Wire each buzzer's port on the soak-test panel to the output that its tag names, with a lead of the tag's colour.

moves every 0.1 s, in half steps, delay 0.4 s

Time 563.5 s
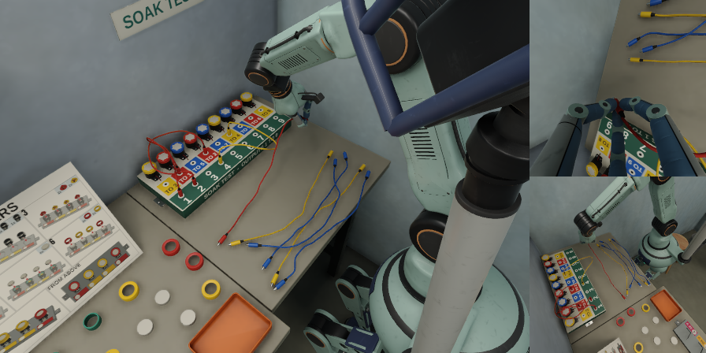C549 R521663441540588526428548450006t500490646i510506646m490506646e548565369

R427472559479500531500
R425496563479500531500
R428520562477500530500
R439552553476500532500
R456576542479502531500i472488480m528487480
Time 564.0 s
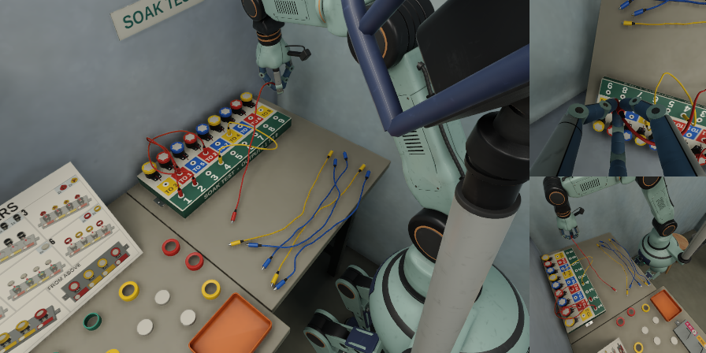C549 R504647454514599505419514443005t500491646i509506646m490506646e546572381

R474586527479502531500
R488584515480502527500
R497572508488502517500
R499560504495500509500t500515492i475491484m525488483
R499540502t500512494i477493487m522490486
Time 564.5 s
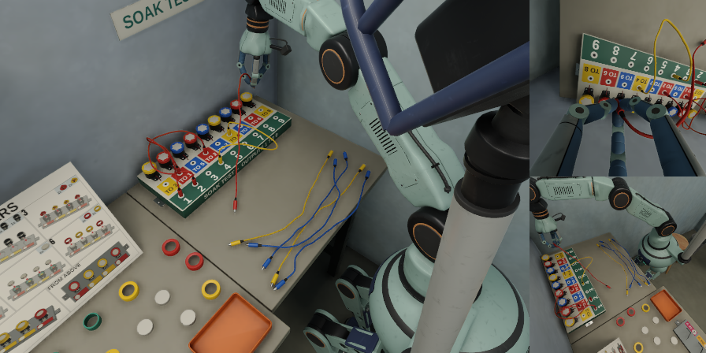C549 R486655468485598484420479444005t500491646i509507646m490506646e540598403

R499526502t500511494
R499512502
Ri477492486
hold
hold
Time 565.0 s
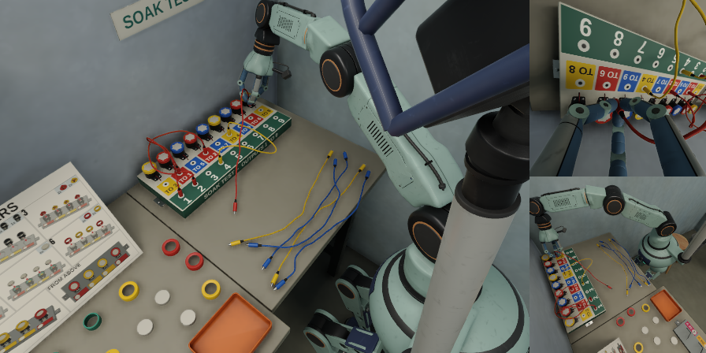C549 R484672470471592475424462447006t500491646i509507646m490507646e541605409

hold
hold
hold
hold
hold
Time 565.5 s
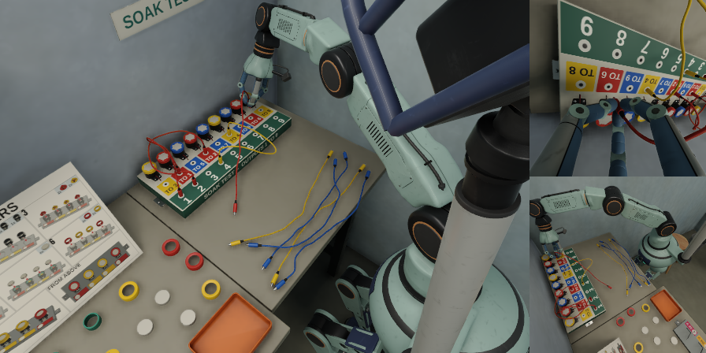C549 R483673470471593475424462447006t500491646i509507646m490507647e541606409

hold
hold
hold
Rt500510494i477492485m523491485
hold
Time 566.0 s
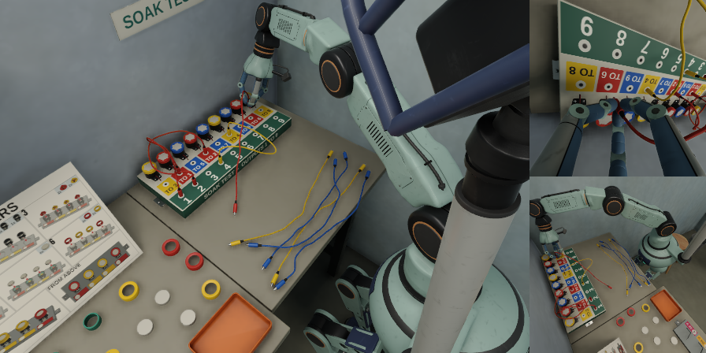C549 R483673470472593475424462447006t500491646i509507646m490507647e541606409

R500506500
R501512498
R501522498
R500528500
R500530500
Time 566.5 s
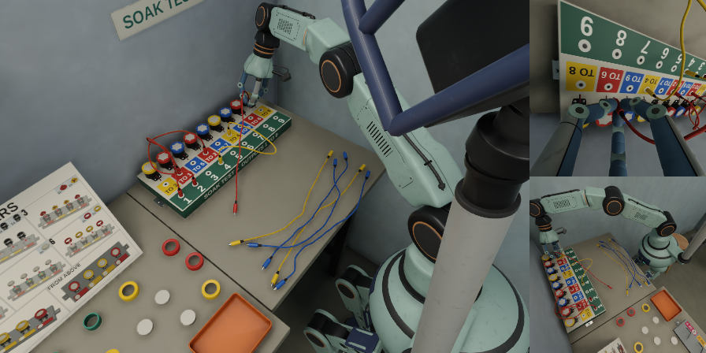C549 R483673470472593475424462447006t500490646i509507646m490507646e541606409

R500526500
R500522500
R501518498
R500516500
R500516500
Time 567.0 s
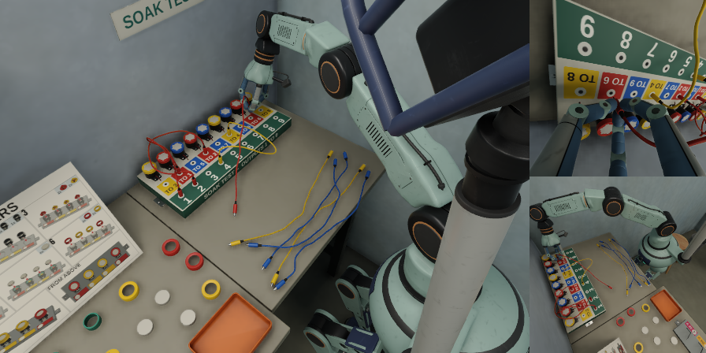C549 R484679470472593475424462447006t500490646i509507646m490507646e541607409

R500520500t500511494i475492484m525489483
R500524500500500500500t500513493i473490481m528487480
R500526500t500514493i471488480m530485478
R500522500t500514492i472488480m529486479
R501522498t500517489i476482481m526482480
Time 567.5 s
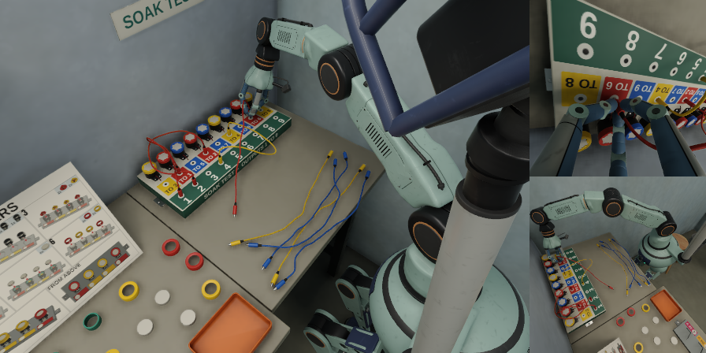C549 R484683470471593475424462447006t500491645i509508646m490508646e541608410

hold
hold
R501512498
R501506498
R501502498
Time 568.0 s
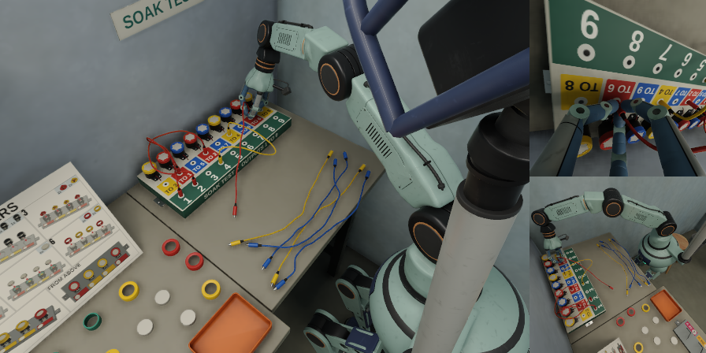C549 R484685470471592476424462447005t500493645i508509646m490508646e541608410

R501498498
R501498498500500500500i475485482m526485481
hold
hold
hold
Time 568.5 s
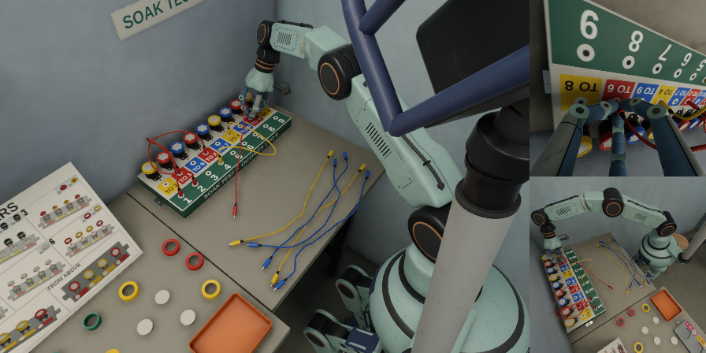C549 R484685470471592476424462447005t500492645i509507646m490507646e541608410

hold
Ri475487481m527486481
hold
hold
R501496498
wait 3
Rt500493499i506503500m495503500
hold
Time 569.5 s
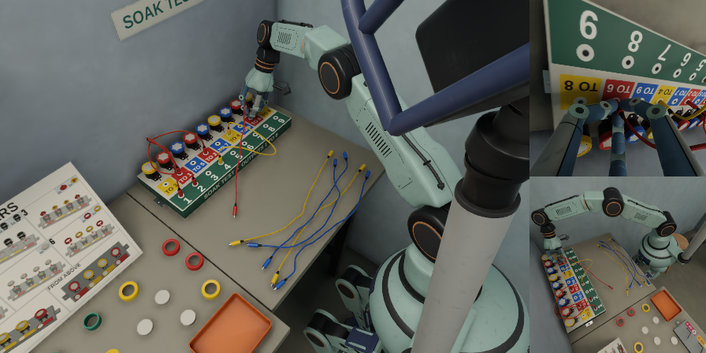C549 R484685470471592476424462447005t500492645i509507646m490507646e541607409

Rt500493498m495503499
Rt500492498i505504499m495504499
Rt500489502i507504500m493504500
R499500502i507503501m492504501
Rt500494503
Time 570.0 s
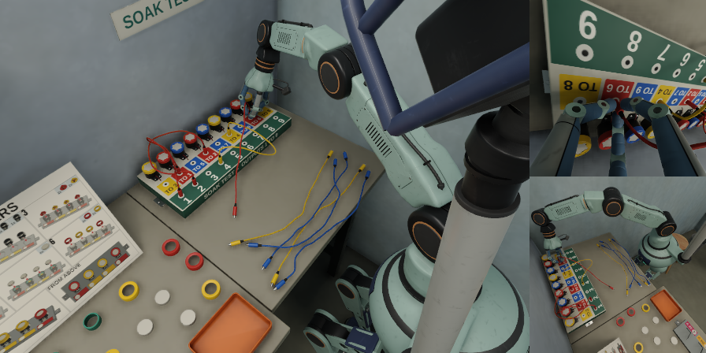C549 R484685470471592476424462447011t500488644i511508645m487508646e541607409

hold
Rt500497502m497501501
Rt500496502m496501501
Rt500495503m495501502
Rt500493502
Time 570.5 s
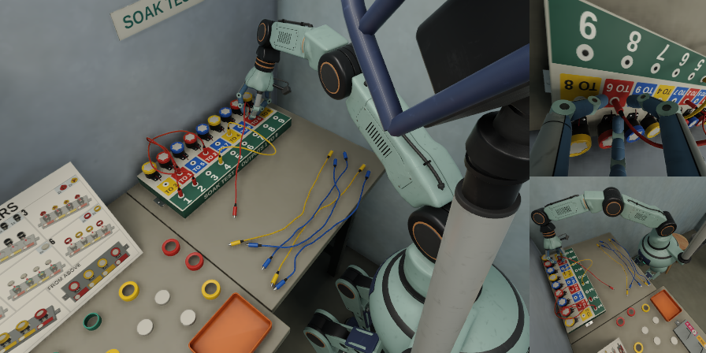C549 R484684470471592476424462447032t500476645i520512646m479513646e541607409

R500502500501500498500t500495502m498500501
R500494500508500488500t500499500m500500499
R499482497516500478500i501501500
R498462495521500476500t500497499i506503500m497502499
R498446495524500474500t500484499i516509500m486508500
R500436494522500474500t500473500i525514500m477514500
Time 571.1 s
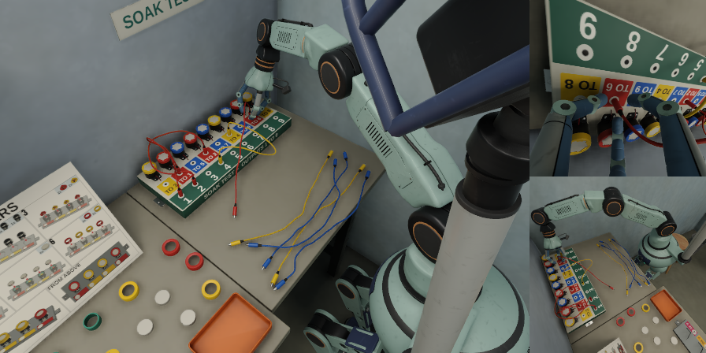C549 R484684470472593477423464447036t500474647i521512646m475514648e541607409

R500428494520502473500t500477500m481511500
R502426494512502483500
R502426494
R506430494
R507430492
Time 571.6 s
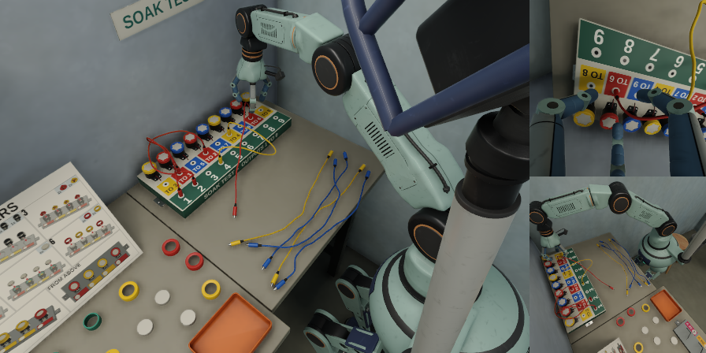C549 R484671469495600496419494442074t500454647i538522647m461523647e536598401

R508428490
R508428488
R509430486500500500500
R512432485
R513428481500502500500
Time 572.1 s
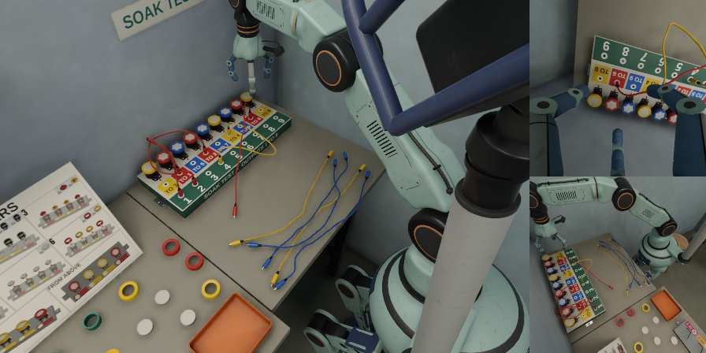C549 R485651468500600499418500443091t500446647i547527646m454527647e536593397

R511432474498504499500
R504446446498504499500
R497466416
R493486398500502500500
R488504392500504500500
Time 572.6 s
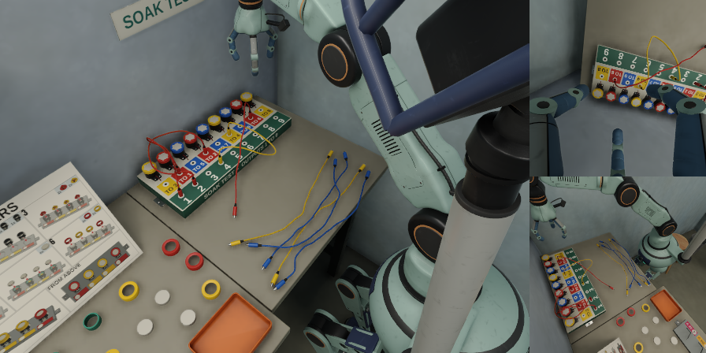C549 R488631463500600500417500444092t500446647i547527646m454527647e538589395

R486512392498504499500
R486512392498504499500
R486512392498504499500
R486512394497504501500
R486512394
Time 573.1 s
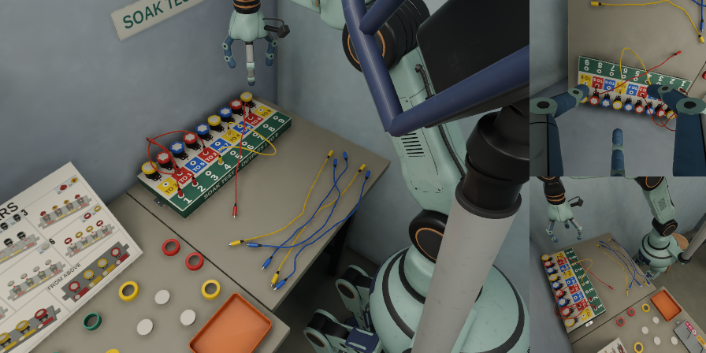C549 R487626439500600500416500446092t500446647i547527646m454527647e544570377

R486514392497502501500
R486516394498504499500
R487520396498504499500
R487534402
R488550407497502501500
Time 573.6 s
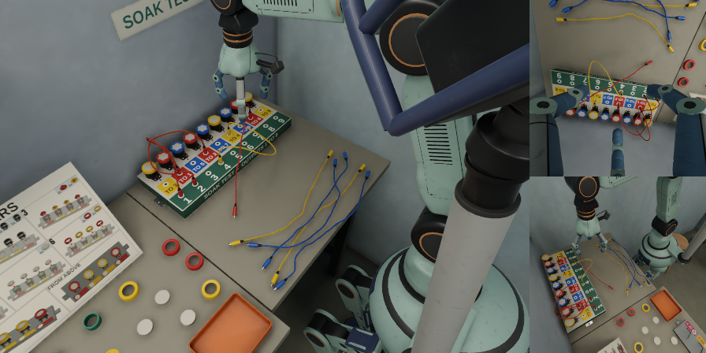C549 R483630409500600499414500449092t500446647i547527646m454527647e552560360

R490572425497504501500
R493590447496504501500
R495600471498504499500
R496608488498504499500
R494608500
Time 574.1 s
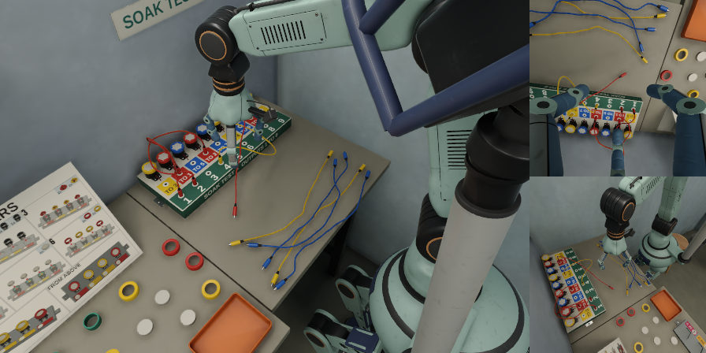C549 R479640382500600499412499452092t500446647i547527646m454527647e558556351

R486600510499502502500
R473586524499504502500
R460564535
R462538531
R471518522
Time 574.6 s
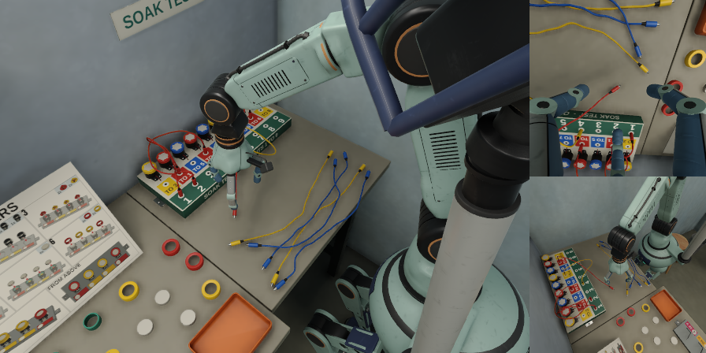C549 R478668377501600497411499455092t500446647i547527646m454527647e550559354

R485504512
hold
hold
hold
Rt500517500i489494500m511493500
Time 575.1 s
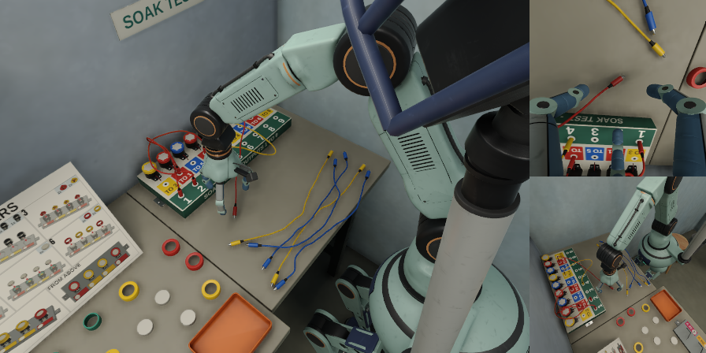C549 R469680384500600497410499456092t500446647i547527646m454527647e536567360

Rt500516501i490494501m511494501
Rt500515500m510494500
Rt500514500i492495501m510495500
Rt500512500i491495501m510495500
Ri491495500m509495500
Rt500504499i491495499m509495499
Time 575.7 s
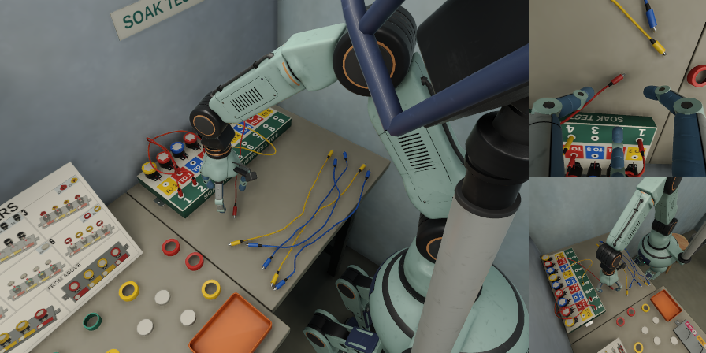C549 R469680384500600497410499456074t500458647i540523647m460523647e536568360

Ri490494499
hold
hold
Rm501499500
hold
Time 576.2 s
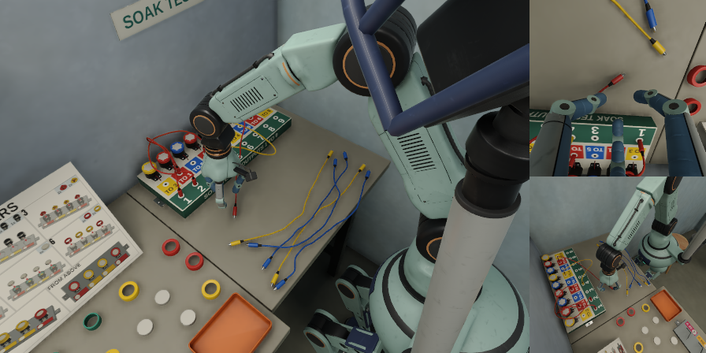C549 R469680384500600497410498456045t500473647i529517647m473516647e536568360

R502502501
R505510498500498500500
R508518494500494500500
R513532492500490500500
R520544490501488498500
R518544491500490500500
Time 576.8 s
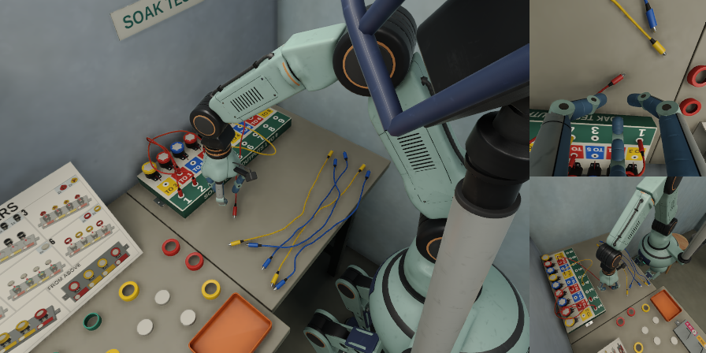C549 R469680384500600497410499456035t500474646i521512647m477513646e536568360

R510538495500494500500
R505528498
R500516500
R500506500
hold
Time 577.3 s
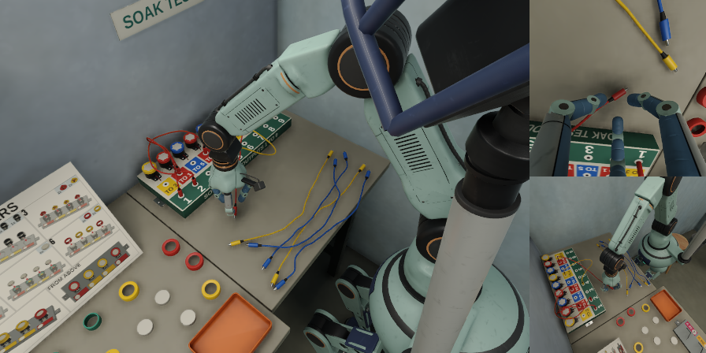C549 R473689382500600497414499449035t500474646i521512647m477513646e534569361

hold
R500500500
Rt500501500m501500500
hold
hold
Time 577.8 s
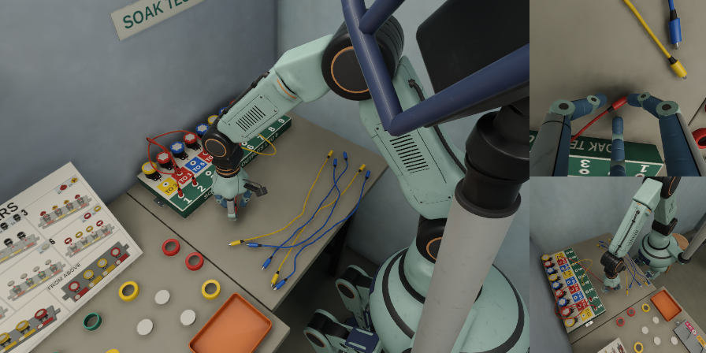C549 R474693382501600497415499448034t500474646i521512647m478513646e533570361

Rm501499500
Rt500501500
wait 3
Rt500501500m501500500
hold
hold
R500508500t500512500m507495501
R500516500m507495501
R500512500m508495501
Rt500504500m507496499
Rt500505500i501500500m510495498
Rt500505500i502500500m510495497
Rt500506500m511495497
